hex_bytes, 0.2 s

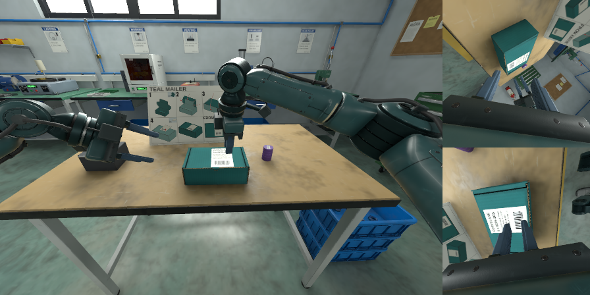R 22 228 402, -4 98 21, 11 22 -97, 20. L -189 196 344, 70 54 46, 8 -71 70, 60. Base. Head -3 30. Camera 1220, 0 50 87, 100 0 0

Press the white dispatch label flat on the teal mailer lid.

9A78C56AC95D7906BB7E9800800800800800800757800800800800800
